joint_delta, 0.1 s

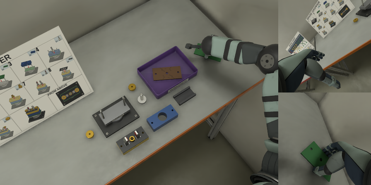R joints 133 38 8 82 53 -2 15, 513 -539 13, 0 -1 -100, 31 -95 1, 55, tips 13 5 104, 18 73 105, 3 73 106, -11 72 102. L joints 156 -13 -58 120 -55 -13 -13, 438 351 172, 0 0 -100, -100 0 0, 81, tips 13 10 103, 18 -89 104, 3 -89 105, -11 -90 102. Torso joints 635. Base. Camera 242 156 1039, 32 -31 -89, -76 -65 -5

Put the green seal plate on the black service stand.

R504500501510509502513484t500507500i500497500m500498499r500497500
